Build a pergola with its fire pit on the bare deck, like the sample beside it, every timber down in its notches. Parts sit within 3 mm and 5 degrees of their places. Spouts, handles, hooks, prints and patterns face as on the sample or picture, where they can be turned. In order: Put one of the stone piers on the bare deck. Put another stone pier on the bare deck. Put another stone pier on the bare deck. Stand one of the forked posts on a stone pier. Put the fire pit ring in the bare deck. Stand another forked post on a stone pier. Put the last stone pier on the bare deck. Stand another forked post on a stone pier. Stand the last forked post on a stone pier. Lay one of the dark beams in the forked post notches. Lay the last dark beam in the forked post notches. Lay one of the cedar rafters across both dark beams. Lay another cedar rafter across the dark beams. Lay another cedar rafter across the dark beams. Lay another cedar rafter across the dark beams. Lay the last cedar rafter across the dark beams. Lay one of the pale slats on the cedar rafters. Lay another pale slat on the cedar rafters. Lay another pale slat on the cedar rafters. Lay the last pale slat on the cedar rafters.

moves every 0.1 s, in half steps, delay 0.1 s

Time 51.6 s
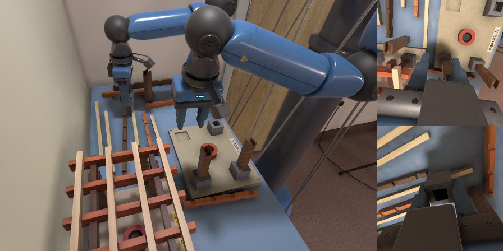C542 R453615408499600500490499600043e526541436 L502587349496599513597501524040e582545343

R591498446498486499500 L415500474469510492500
R592500444500486500500 L418508458472508495500
R592502444500488500500 L424520452476508497500
R591504446498490499500 L450530465484506498500
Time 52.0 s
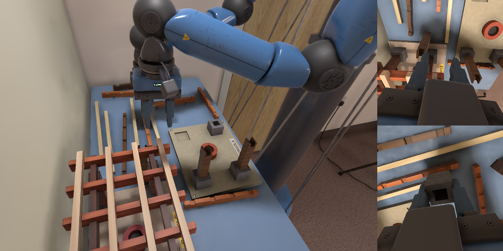C542 R473615396498600500480499598043e540544439 L483588345502599490599500517040e561542344

R591506446498490499500 L476532479489504500500
R588512447500490500500 L493522491
R582520451500492500500
R559528466
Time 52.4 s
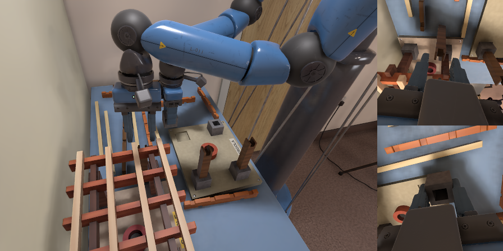C542 R492616384498600500473499596043e547545442 L476594340503598480599500514040e554540345

R533532481499498497500
R513522490499498497500
R501506496
hold
